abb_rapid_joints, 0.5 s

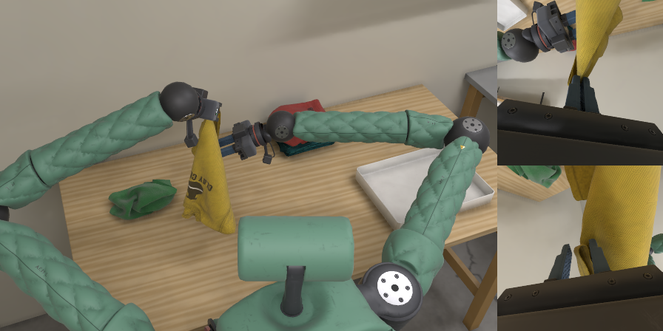R joints 105 56 -98 124 114 -22 -16, 689 -44 335, 27 89 -37, -96 30 1, 30. L joints 108 38 -70 122 83 -76 50, 646 -25 513, 57 -47 -67, 64 77 0, 3. Torso joints 589. Base. Camera -458 276 1389, 68 -25 -68, -35 -94 -1
T_ROB_R: MoveAbsJ [104.9,56.2,-97.8,123.7,114.3,-21.9,-16.2], vmax, fine, tool0;
T_ROB_R: g_MoveTo 30.3;
T_ROB_L: MoveAbsJ [108.3,37.9,-70.2,121.9,82.6,-75.9,50.2], vmax, fine, tool0;
T_ROB_L: g_MoveTo 3.3;
Set_torso [588.9];
Set_base [0.0,0.0,0.0];

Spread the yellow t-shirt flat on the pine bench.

T_ROB_R: MoveAbsJ [105.1,56.2,-98.0,123.8,113.7,-21.7,-15.9], vmax, fine, tool0;
T_ROB_R: g_MoveTo 0.3;
T_ROB_L: g_MoveTo 0.5;
